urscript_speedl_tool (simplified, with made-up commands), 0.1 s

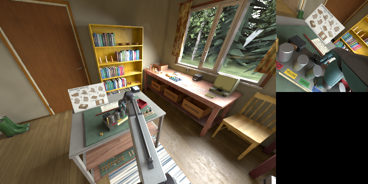R -165 634 742, 1 100 0, -70 0 72, 54, tips 15 13 122, 24 82 123, 6 82 123, -8 31 78, -18 32 71. Base. Camera 797, 0 51 86, 100 0 0

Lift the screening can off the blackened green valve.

speedl(in_tool([-0.004, -0.002, 0.093, 0.00, 0.00, 0.00]), a=5)
rq_move(107)
set_thumb([0.001, 0.015, 0.000])
set_index([-0.005, 0.046, 0.000])
set_middle([0.000, -0.020, 0.000])
set_ring([0.000, 0.000, 0.000])
set_little([0.000, 0.000, 0.000])
set_base([0.000, 0.000, 0.00])
